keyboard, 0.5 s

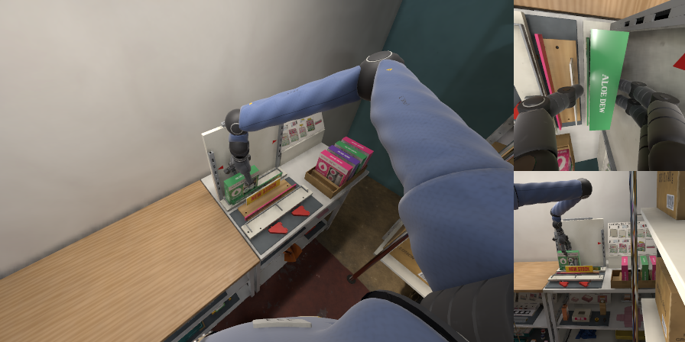R -74 708 640, -2 97 25, -60 -21 77, 56, tips 0 -39 176, 15 39 178, -15 39 178. Base. Camera 1749, 0 72 69, 100 0 0

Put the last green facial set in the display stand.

> a5 r11 w8 i7 j6 z2
